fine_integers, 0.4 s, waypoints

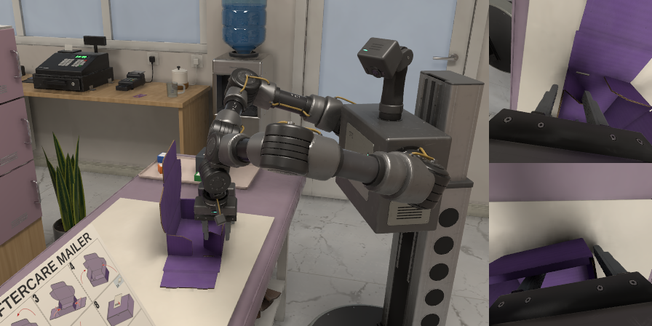R 525 -111 20, -2 -5 -100, -99 17 1, 85. L 542 73 68, -4 -26 -97, 99 -17 1, 47. Base. Camera 629 1265 736, -13 -93 -36, -99 13 1
52531,-11111,2010,19930,-23677,348,8453,54221,7316,6771,22554,19062,-2943,4710,0,0,0

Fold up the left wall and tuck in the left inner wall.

52796,-11592,870,19593,-23579,211,8631,57085,12195,10239,23155,19136,-2347,3606,3,-1,1
